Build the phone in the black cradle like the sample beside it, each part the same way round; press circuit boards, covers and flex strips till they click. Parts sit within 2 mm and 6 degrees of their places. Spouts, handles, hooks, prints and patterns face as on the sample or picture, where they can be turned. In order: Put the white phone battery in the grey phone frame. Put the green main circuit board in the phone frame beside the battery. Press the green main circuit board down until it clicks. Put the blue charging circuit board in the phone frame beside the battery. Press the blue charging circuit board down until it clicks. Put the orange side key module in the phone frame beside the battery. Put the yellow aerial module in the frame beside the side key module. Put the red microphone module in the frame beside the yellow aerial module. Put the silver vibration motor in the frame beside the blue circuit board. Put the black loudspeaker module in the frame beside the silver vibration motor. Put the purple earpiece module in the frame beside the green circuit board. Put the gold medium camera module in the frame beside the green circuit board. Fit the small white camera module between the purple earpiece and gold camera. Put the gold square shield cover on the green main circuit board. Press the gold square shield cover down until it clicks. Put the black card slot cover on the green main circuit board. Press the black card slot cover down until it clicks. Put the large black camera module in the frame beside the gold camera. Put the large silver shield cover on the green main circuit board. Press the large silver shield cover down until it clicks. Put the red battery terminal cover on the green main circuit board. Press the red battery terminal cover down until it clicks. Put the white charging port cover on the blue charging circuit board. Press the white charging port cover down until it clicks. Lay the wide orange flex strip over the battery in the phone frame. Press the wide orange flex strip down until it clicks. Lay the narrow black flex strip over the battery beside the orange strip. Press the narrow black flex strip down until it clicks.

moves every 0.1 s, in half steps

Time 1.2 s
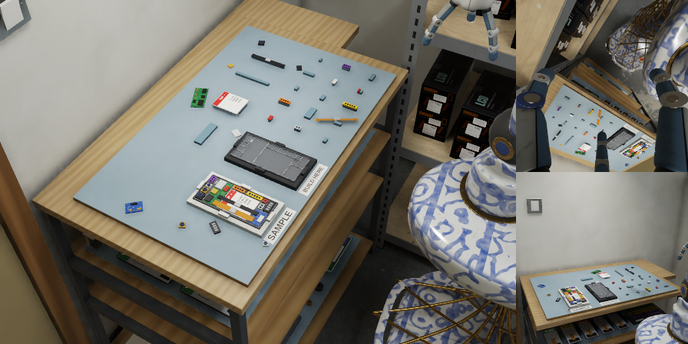C548 R606720548500600500459500409142t500418647i571541647m429541647e626640471

hold
B503501500
B511503500
B521506500
B531509500
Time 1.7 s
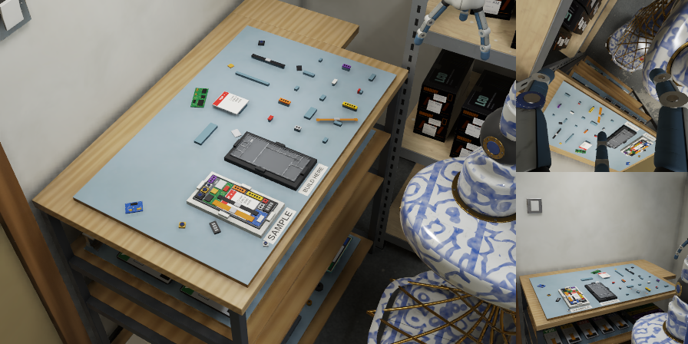C548 R600720549500600500459500409142t500418647i571541647m429541647e621640471

B538511500
B543512500
B544513499
B543513499
B539511500
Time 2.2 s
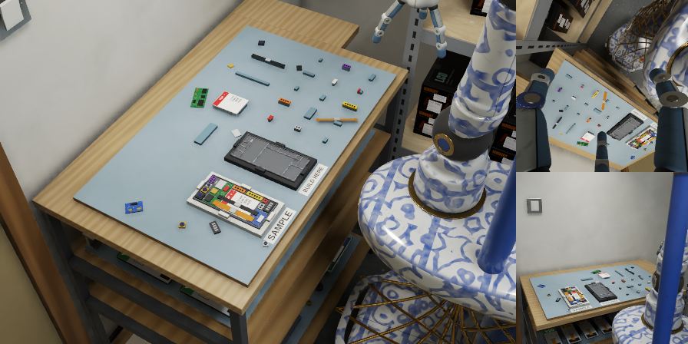C548 R578720552500600500459500409142t500418647i571541647m429541647e599640474

B533509500
B523506500
B512504500
hold
hold
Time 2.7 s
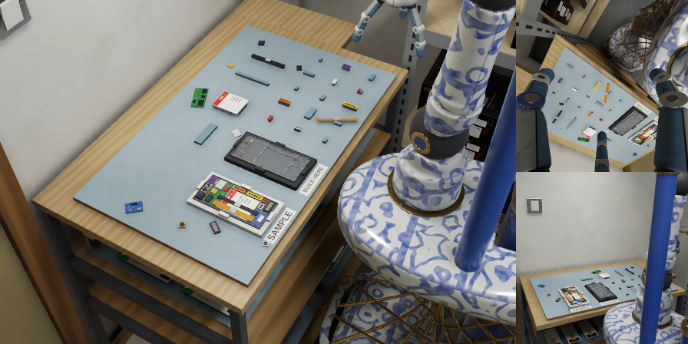C548 R569720553500600500459500409142t500418647i571541647m429541647e588640476

hold
hold
hold
hold
R494500501500506500500t500506500i495497500m505497500
R487500500500516500500t500512500i490494500m510494500
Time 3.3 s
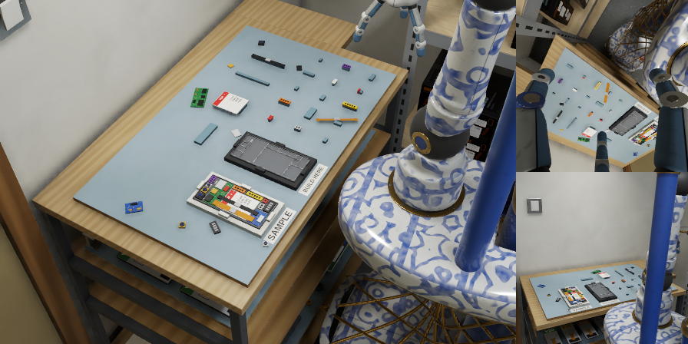C548 R569720553500600500458500409142t500420647i569540647m431540647e588640476

R470500502500536500500t500511500i490494500m510494500
R453500504500556500500t500509499i491495499m509495499
R437500505500576500500t500506500i491495500m509495500
R429500505500586500500t500505500i490495500m510495500
R425502504500592500500t500506500i490494500m510494500
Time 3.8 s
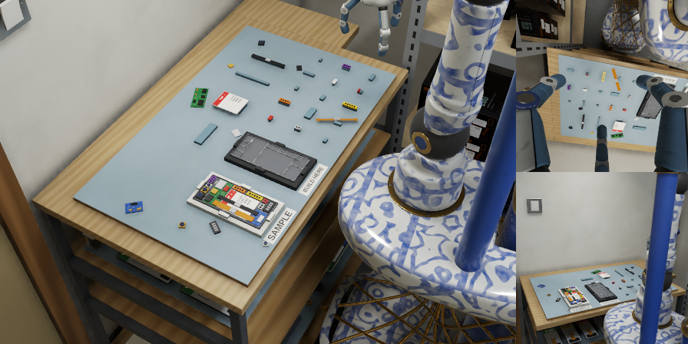C548 R556720554501600500417501444109t500435647i553531647m447531647e584640480

R424504505500594500500t500507500i490494500m510494500
R424512505499594502500t500508500i490494500m510494500
R424520505500594503500t500508500i490494500m510494500
R425530507502594501500t500508500i491495500m509495500
R425538504500594500500t500508500i496497500m504497500
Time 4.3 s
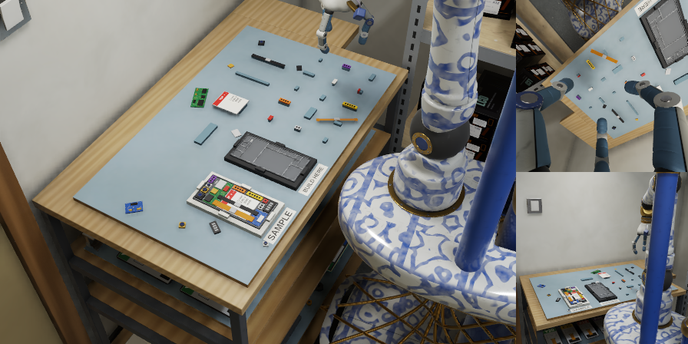C548 R536724555501600500403501524078t500447647i538522647m462522647e576640488

R424546505500594500500t500508500i497498500m503498500
R424552505502594501500t500502500
R425558504502594501500t500512498i482490495m518490495
R425560504502594501500t500502500i499500500m501500500
R424562505502594501500t500502500i501501500m499501500
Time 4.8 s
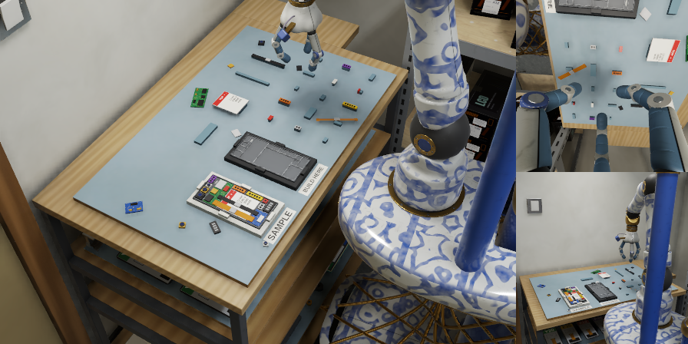C548 R516738556501600499454501589053t500459646i527516645m473516645e562644498

R424564505502592501500t500500501i508505502m492505502
R424564505502594501500
R425564507502594501500
R427560505502594501500
R425558507502594501500
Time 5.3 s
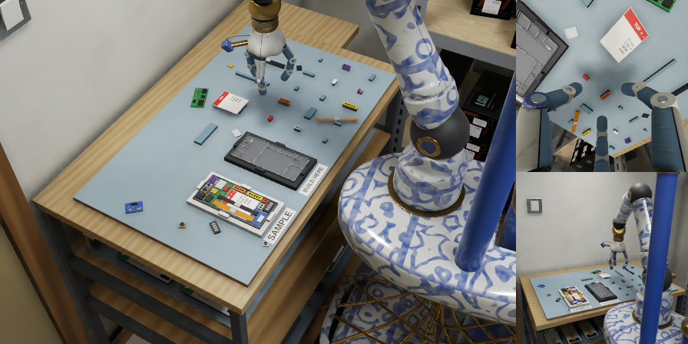C548 R497755557501600499536500593065t500459647i535520647m465520647e544652505

R427554505502590501500
R431550506502586501500
R445540504502570501500
R463532504502548501500
R480522502502526501500
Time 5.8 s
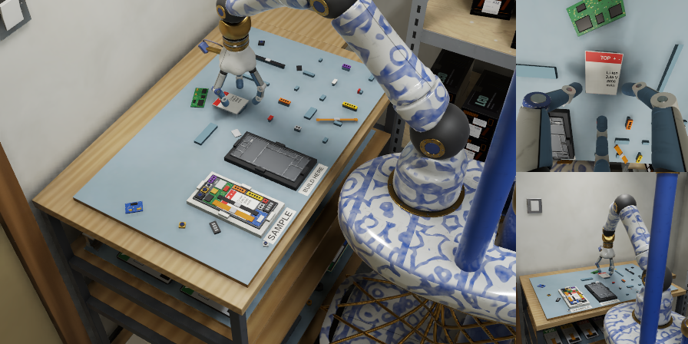C548 R481767558501600499586500551066t500459647i535521647m465520647e528663507

R492514501502510501500
R499506502
hold
hold
hold
R500504500
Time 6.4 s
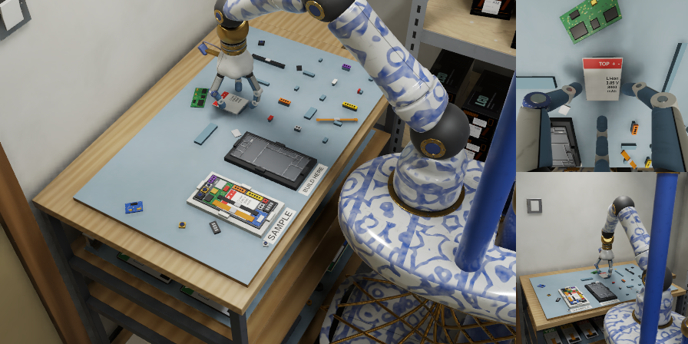C548 R480768559500600500588500547066t500459647i535521647m465520647e527664507

R502508501
R503512500
R503512500503500500500
R503512500
R502510501
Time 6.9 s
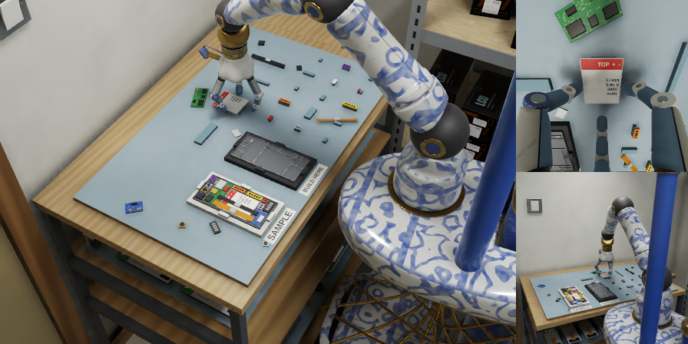C548 R480771559500600501588499547066t500459647i535521647m465520647e526665507

hold
hold
hold
Rt500503500i497498500m503498500
Rt500505500i495497500m505497500
Rt500506500
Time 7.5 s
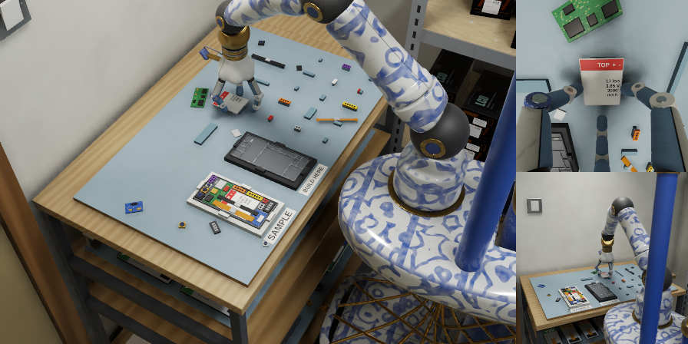C548 R480772559500600501588499547061t500461647i533519647m467519647e526665507

Rt500501500i500499500m505497500
Rt500503499i496498499m503498499
Rt500506498i493495498m506496498
hold
hold
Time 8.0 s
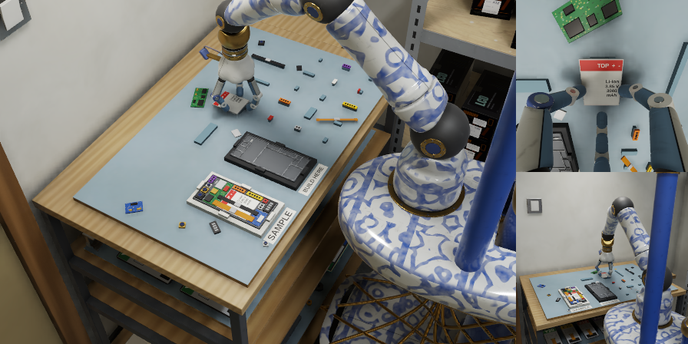C548 R480772559500600501588499547050t500465646i530518646m474515645e526665507

hold
R500500500
R500496500
R500490500
R501484498
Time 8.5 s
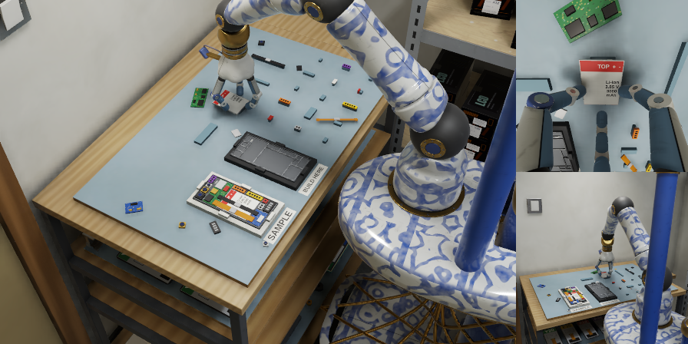C548 R480771559500600501588499547049t500465646i529519646m476514645e526665507

R504478495
R507474488
R515480469
R527488445
R537496422
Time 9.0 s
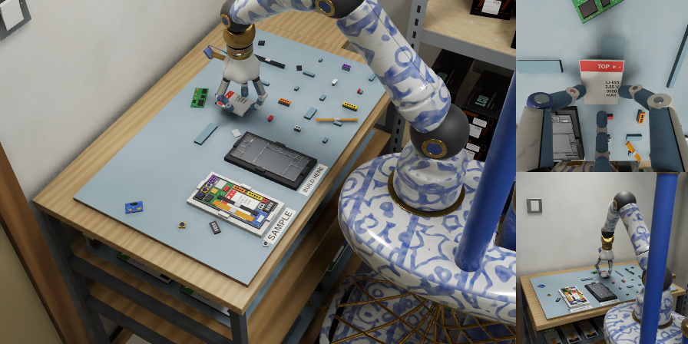C548 R485766551500600501588499547049t500465646i529519646m476514645e531659502

R543498409
R547500404
R547500404
R547498404
R546498401
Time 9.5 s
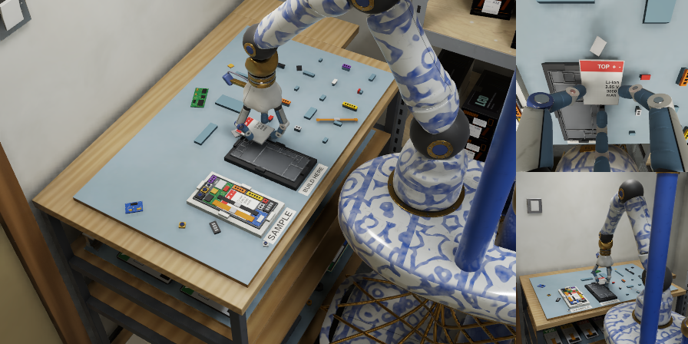C548 R497766525500600502588499547049t500465646i529519646m476514645e543649489

R545500406
R543500411
R535502431
R525506450
R511508473
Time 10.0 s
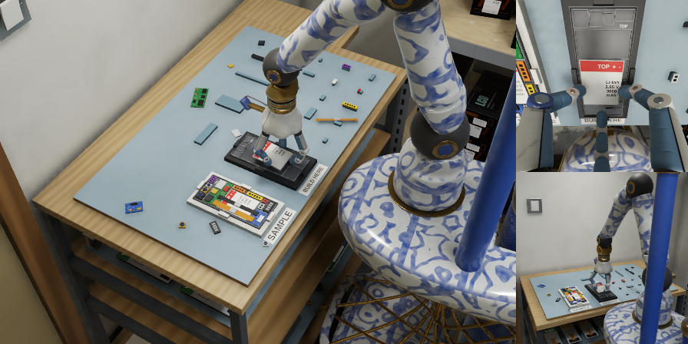C548 R506767507500600501588499547049t500465646i529519646m476514645e554644482

R503506490
R501504498498500499500
hold
hold
R499498502
hold
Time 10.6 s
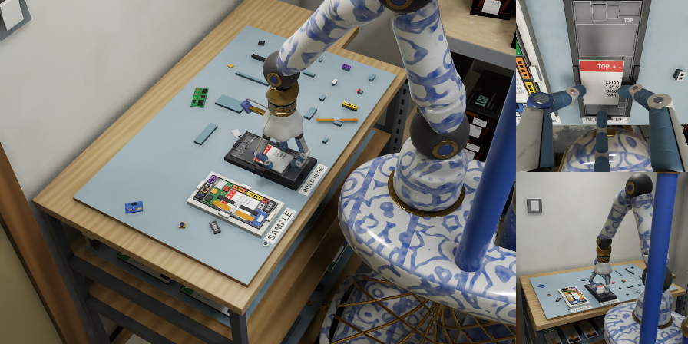C548 R506768506501600501588499547049t500465646i529519646m476514645e554644482

R500500500
R500504500500498500500
R500506500
R500508503500498500500
R500506503500498500500
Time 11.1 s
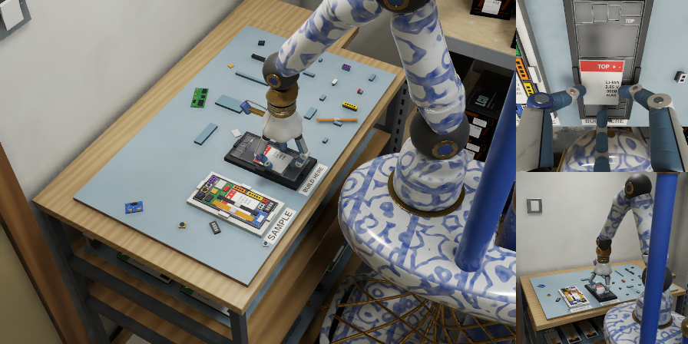C548 R506769507501600501587499548049t500465646i529519646m476514645e553644482

R500504500499498502500
R500502500
hold
hold
hold
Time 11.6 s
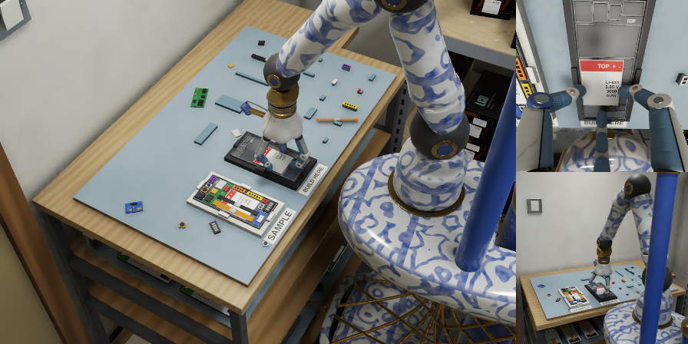C548 R506770507500600500587500549049t500465646i529519646m476514645e552644483

Rt500503500i496496499m499501500
Rt500499500i500498499m495503501
Rt500496500i504500500m491505501
Rt500495500i506501500m491505501
hold
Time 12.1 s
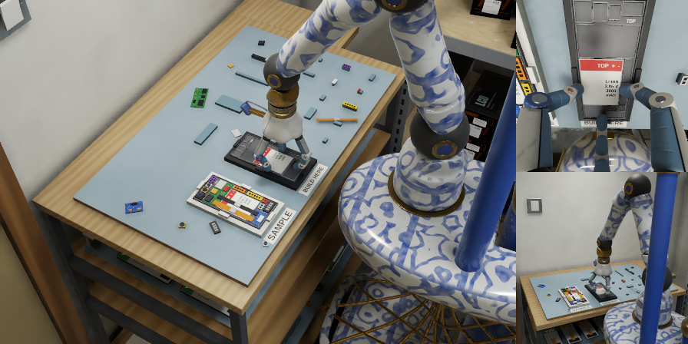C548 R506770507500600500587500549060t500461646i533519646m467519646e552644483

hold
R500496500
R500488500
R500482500
R500482500
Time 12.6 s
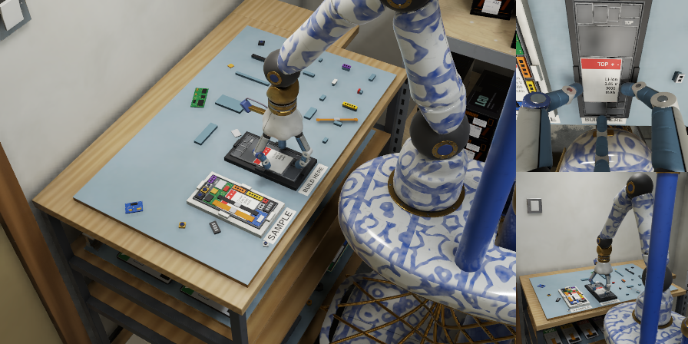C548 R506767507500600500587500549063t500460646i535519646m466520646e554644483

R500486500
hold
hold
hold
Rt500498501i502502501m498502501
Rt500488503i511507503m489507503
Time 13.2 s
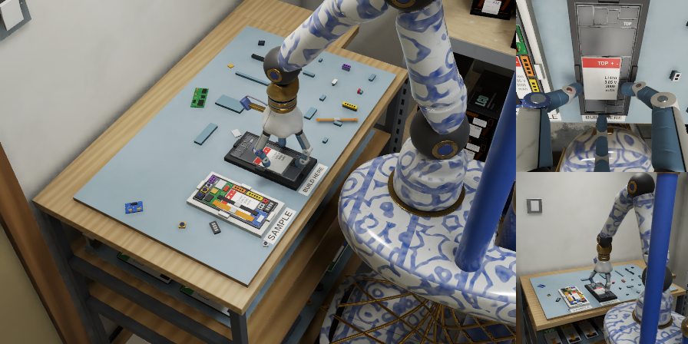C548 R506766507500600500587500549067t500458647i536521647m464521647e556643483

Rt500473503i523514503m476514503
Rt500467500i530518500m469517500
Rt500472497i525515497m475514497
Rt500484497
Ri506503498
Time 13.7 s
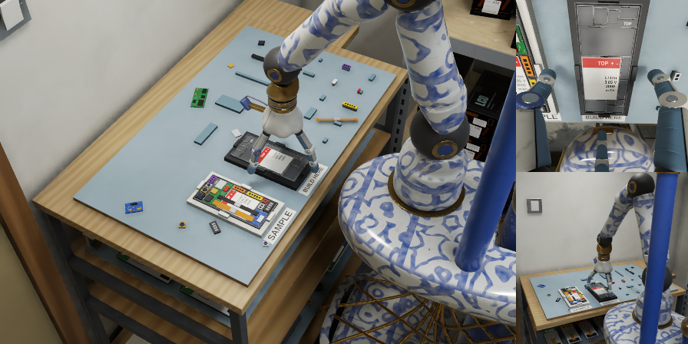C548 R506766507500600500587500549142t500419647i569541647m431540647e556643483

hold
Rm499501500
hold
R499498502t500509500i496497500m505497500
R496498505t500513500i491495500m510494500
R490500512500504500500t500511500i490494500m510494500
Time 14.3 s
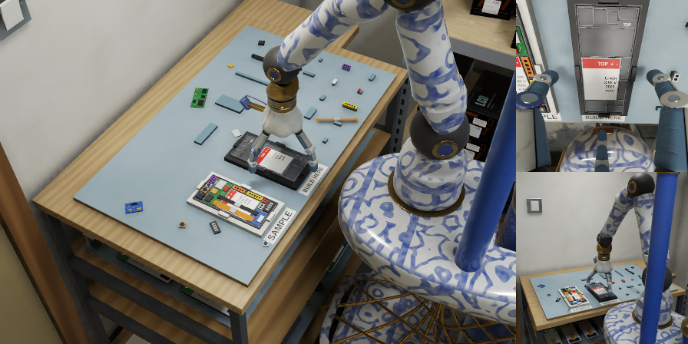C548 R505766507500600500587500549134t500426647i566538647m435537647e555643483

R482500522500506500500t500508499i491495499m509495499
R475500534501510498500t500506500i491495500m509495500
R469500542500512500500t500505500i491495500m510494500
R466500545502512501500t500505500i490494500m510494500
R466500545502512501500t500506500i490494500m510494500
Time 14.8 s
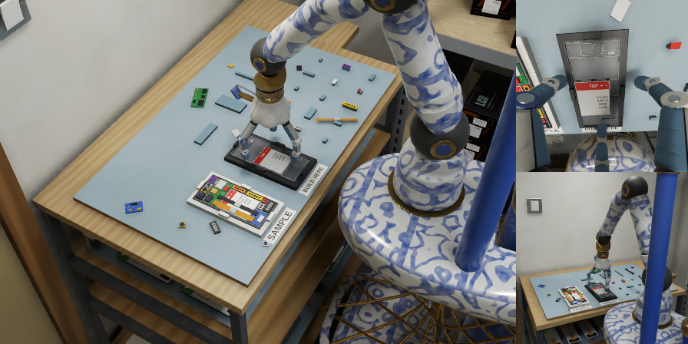C548 R499766516500600500591500542103t500437647i551529647m450529647e548646485

R466500545500514500500t500507500i490494500m510494500
R465500546500514500500t500508500i490494499m510494498
R465500546502514501500t500509500i490494495m510494494
R465498546502514501500t500509500i490494491m510494490
R465498546500512500500t500508500i490494487m510495488
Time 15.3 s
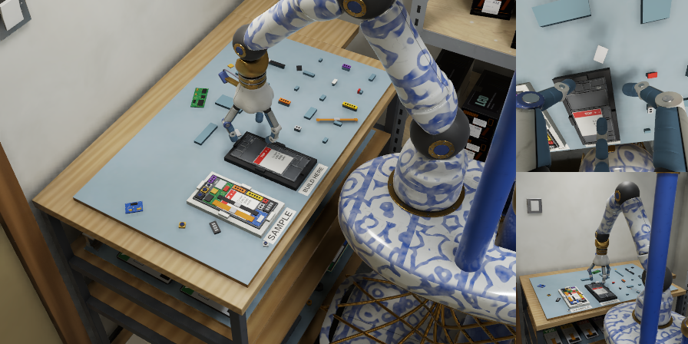C548 R490766528501600501595499530069t500450647i534520642m466519641e539651488

R465500546500512500500t500510495i496498494m504498494
R465500544502514501500t500512491i497498495m503499496
R465500544502514501500t500511488
R466500545502514501500t500508494i497499498m503498498
R465500546502514501500t500503502i495498498m504497498
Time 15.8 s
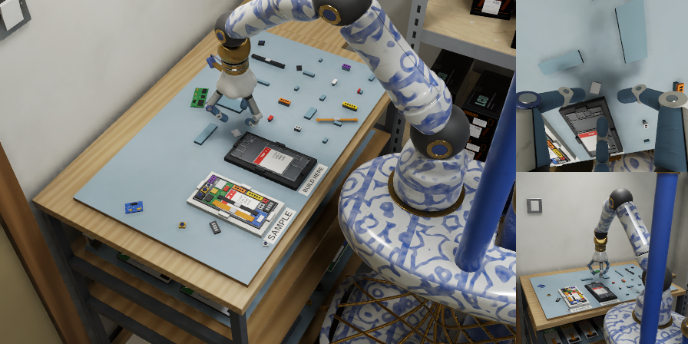C548 R480766540501600501598499518048t500467635i528516633m473516633e530658493

R465498546500512503500t500499501i500500499m499500500
R465500546499512502500t500501496i501500500m499501500
R465500546500514500500t500501496m498501501
R466500545502514501500
R466500545502514501500t500500499i501501500
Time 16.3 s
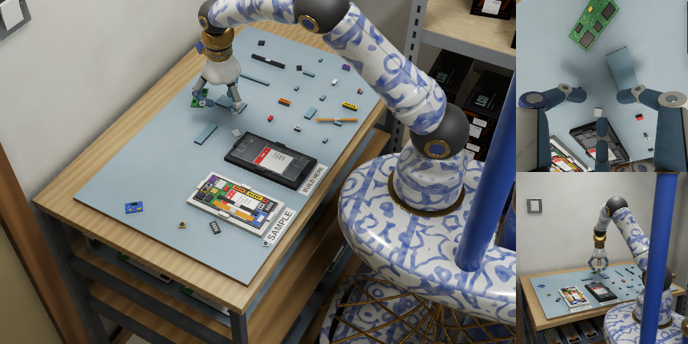C548 R471766551501600501600499506047t500468634i527515632m473516633e523666500

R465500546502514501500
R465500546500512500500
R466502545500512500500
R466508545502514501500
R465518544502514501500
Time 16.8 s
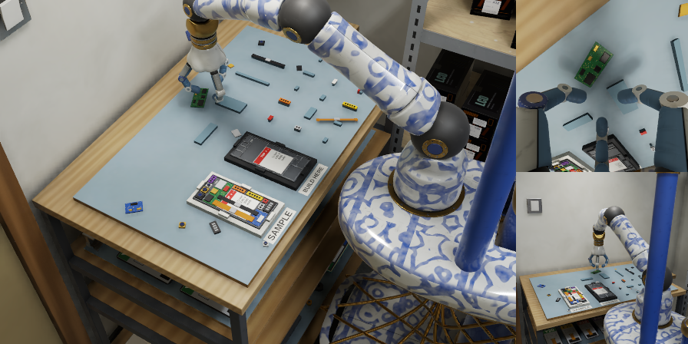C548 R462767563501600501600499494048t500468633i528516632m473516633e516677508

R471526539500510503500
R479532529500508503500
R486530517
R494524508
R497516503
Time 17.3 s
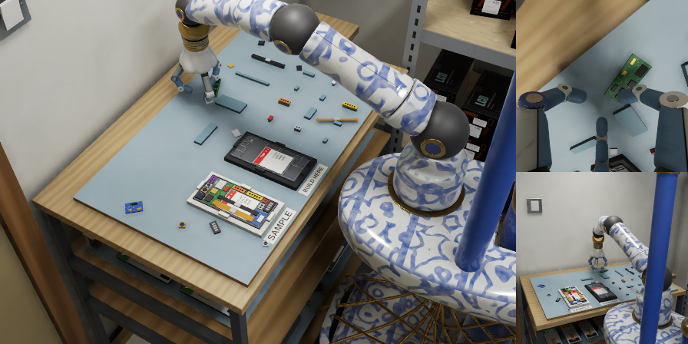C548 R457774570500600501599500488048t500468633i528516632m473516633e512688514

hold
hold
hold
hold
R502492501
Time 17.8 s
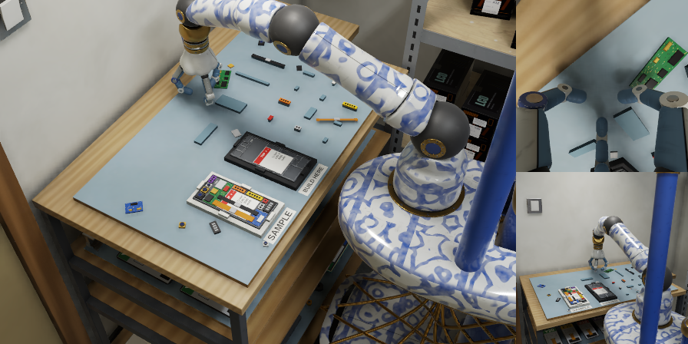C548 R457775570500600501599500488048t500468633i528516632m473516633e512688514

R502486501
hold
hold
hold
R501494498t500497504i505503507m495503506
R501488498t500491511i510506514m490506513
